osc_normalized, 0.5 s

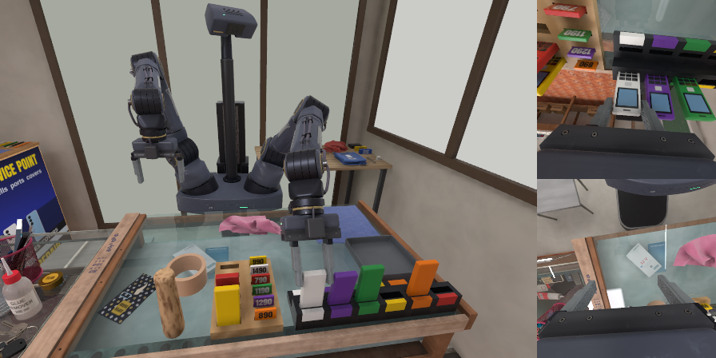R 387 -182 1101, 0 0 -100, 0 100 0, 110. L 745 205 1040, 57 3 -82, -6 100 0, 49. Base. Camera 1100 83 1405, -91 8 -40, 8 100 2

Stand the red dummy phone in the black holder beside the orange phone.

[0.000, 0.000, 0.000, 0.000, 0.000, 0.000, -1.00, -0.125, -0.007, 0.181, 0.000, 0.000, 0.000, 0.10, 0.000, 0.000, 0.000]
